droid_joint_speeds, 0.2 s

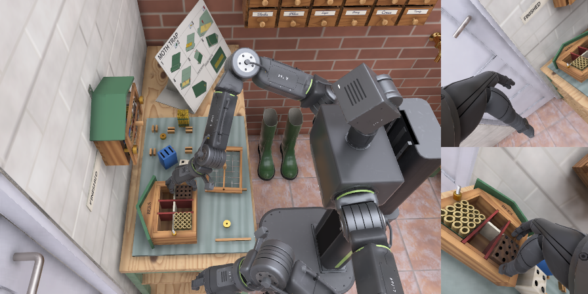R joints 115 14 -125 101 68 -56 98, 555 -8 906, 1 1 -100, 100 -1 1, 61, tips 12 2 105, 20 75 106, 5 76 106, -8 34 48, -19 34 44. L joints 162 75 -129 113 96 -81 34, 447 353 1138, 0 0 -100, -100 0 0, 81, tips 13 11 103, 20 -89 104, 6 -90 105, -8 -34 56, -18 -33 50. Torso joints 646. Base. Camera 457 539 1953, -3 -56 -83, -100 4 1

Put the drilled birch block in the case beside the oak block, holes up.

[0.28, 0.23, 0.00, 0.15, 0.29, -0.26, -0.33, 0.24, 0.000, 0.000, 0.000, 0.000, 0.005, 0.000, 0.000, 0.000, 0.000, 0.000, 0.000, 0.019, 0.002, -0.002, 0.009, 0.00, 0.00, 0.00, 0.00, 0.00, 0.00, 0.00, 0.00, 0.000, 0.000, 0.000, 0.000, 0.000, 0.000, 0.000, 0.000, 0.000, 0.000, 0.000, 0.000, 0.000, 0.000, 0.000, 0.000, 0.000, 0.000, 0.00]
